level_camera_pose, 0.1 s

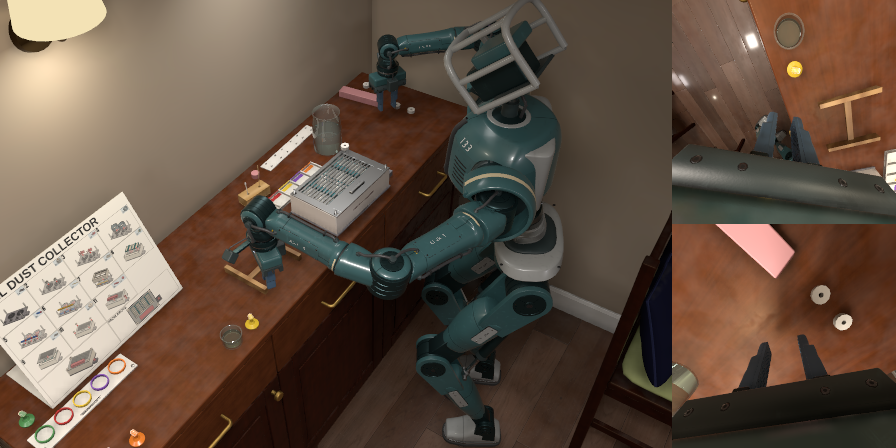R 120 1299 1891, 0 100 -1, 91 0 42, 37. L -198 1205 1066, 0 100 0, -40 0 92, 20. Base. Camera 1359, -2 70 72, 100 4 0
R530825723500600499591500542037 L450801517500600500460500592020 B500500500

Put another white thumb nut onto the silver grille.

R535828733500600500590500543037 L450801509500600500457500590020
